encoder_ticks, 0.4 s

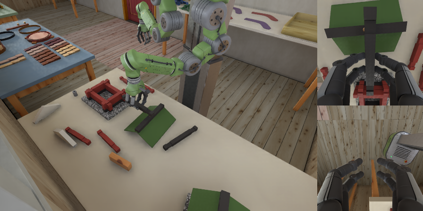R joints 93 -47 82 78 122 146 -81, 67 -495 108, 0 0 -100, -34 94 0, 33, tips 19 -25 146, 18 24 146, -18 24 147, -18 -24 147. L joints -4 -31 79 65 117 151 -40, 437 174 121, -1 1 -100, 95 33 0, 16, tips 18 16 146, 18 -17 146, -18 -16 146, -18 16 146. Torso joints 730. Base. Camera 670 801 756, -36 -62 -70, -87 49 0
3103,1508,2976,2932,3433,3707,1124,33,19,-25,146,18,24,146,-18,24,147,-18,-24,147,2000,1700,2951,2785,3374,3765,1596,16,18,16,146,18,-17,146,-18,-16,146,-18,16,146,730,0,0,2048

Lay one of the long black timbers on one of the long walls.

3103,1497,2994,2918,3444,3694,1134,33,19,-25,146,18,24,146,-18,24,147,-18,-24,147,1824,1847,2886,2697,3405,3743,1801,2,18,4,141,18,-1,139,-18,3,138,-18,-2,138,729,0,0,2048
